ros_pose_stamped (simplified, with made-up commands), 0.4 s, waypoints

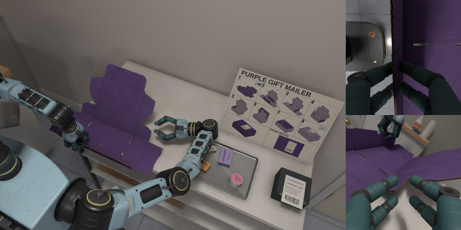R 528 -180 81, -25 94 -24, 77 34 54, 15, tips 19 -14 131, 19 17 131, -19 17 131, -19 -16 131. L 332 97 40, 11 0 -99, 99 1 11, 0, tips 19 0 129, 19 -13 129, -19 -13 129, -19 0 128. Base. Camera -44 -490 1029, 56 24 -80, 44 -90 3
right_pose: {position: {x: 0.5277, y: -0.1799, z: 0.0815}, orientation: {x: -0.280, y: -0.737, z: -0.501, w: 0.357}}
right_gripper: {position: 0.0151}
right_thumb: {thumb_x: 0.0186, thumb_y: -0.0144, thumb_z: 0.1313}
right_index: {index_x: 0.0186, index_y: 0.0169, index_z: 0.1311}
right_middle: {middle_x: -0.0186, middle_y: 0.0171, middle_z: 0.1312}
right_ring: {ring_x: -0.0186, ring_y: -0.0162, ring_z: 0.1313}
left_pose: {position: {x: 0.3324, y: 0.0965, z: 0.0404}, orientation: {x: 0.703, y: 0.709, z: 0.038, w: 0.039}}
left_gripper: {position: 0.0000}
left_thumb: {thumb_x: 0.0187, thumb_y: -0.0003, thumb_z: 0.1285}
left_index: {index_x: 0.0186, index_y: -0.0127, index_z: 0.1286}
left_middle: {middle_x: -0.0186, middle_y: -0.0125, middle_z: 0.1285}
left_ring: {ring_x: -0.0186, ring_y: 0.0000, ring_z: 0.1276}
base: {forward: 0.0000, left: 0.0000, turn_left: 0.000}

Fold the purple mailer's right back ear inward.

right_pose: {position: {x: 0.5397, y: -0.1781, z: 0.0652}, orientation: {x: -0.185, y: -0.816, z: -0.492, w: 0.240}}
right_gripper: {position: 0.0051}
right_thumb: {thumb_x: 0.0188, thumb_y: -0.0083, thumb_z: 0.1302}
right_index: {index_x: 0.0186, index_y: 0.0105, index_z: 0.1295}
right_middle: {middle_x: -0.0186, middle_y: 0.0098, middle_z: 0.1298}
right_ring: {ring_x: -0.0186, ring_y: -0.0097, ring_z: 0.1298}
left_pose: {position: {x: 0.3413, y: 0.0980, z: 0.0392}, orientation: {x: 0.705, y: 0.708, z: -0.028, w: -0.026}}
left_thumb: {thumb_x: 0.0186, thumb_y: -0.0214, thumb_z: 0.1135}
left_index: {index_x: 0.0186, index_y: 0.0203, index_z: 0.1066}
left_middle: {middle_x: -0.0186, middle_y: 0.0164, middle_z: 0.1108}
left_ring: {ring_x: -0.0186, ring_y: -0.0281, ring_z: 0.1045}
base: {forward: -0.0001, left: -0.0002, turn_left: 0.000}
